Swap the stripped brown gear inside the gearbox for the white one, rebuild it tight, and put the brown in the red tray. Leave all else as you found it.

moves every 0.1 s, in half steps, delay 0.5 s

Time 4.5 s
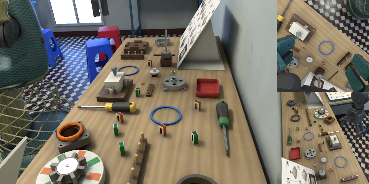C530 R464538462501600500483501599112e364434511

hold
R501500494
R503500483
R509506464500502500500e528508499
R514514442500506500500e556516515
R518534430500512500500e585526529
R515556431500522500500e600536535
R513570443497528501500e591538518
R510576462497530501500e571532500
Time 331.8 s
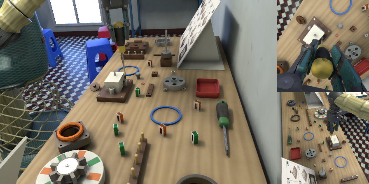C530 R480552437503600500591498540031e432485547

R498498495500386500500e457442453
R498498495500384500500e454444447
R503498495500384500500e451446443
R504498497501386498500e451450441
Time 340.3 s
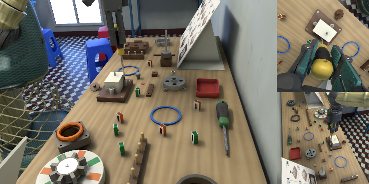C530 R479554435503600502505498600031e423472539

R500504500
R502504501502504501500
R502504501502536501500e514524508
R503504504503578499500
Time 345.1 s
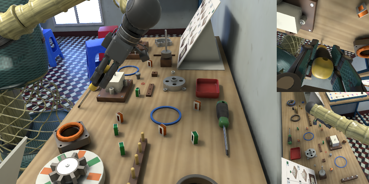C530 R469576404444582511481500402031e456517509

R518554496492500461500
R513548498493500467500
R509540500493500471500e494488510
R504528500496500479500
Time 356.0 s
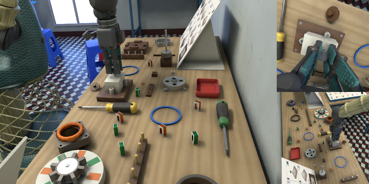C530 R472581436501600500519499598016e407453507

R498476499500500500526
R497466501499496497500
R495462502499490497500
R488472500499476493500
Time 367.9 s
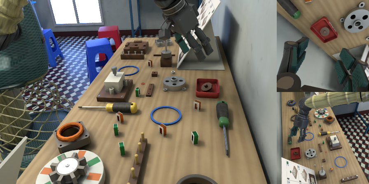C530 R540562419546586521459500591070e428475482

hold
hold
hold
hold
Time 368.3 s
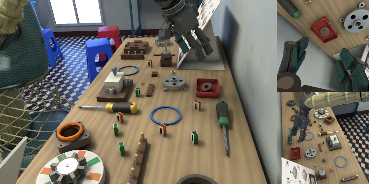C530 R540562419546586521459500591070e428475482

done
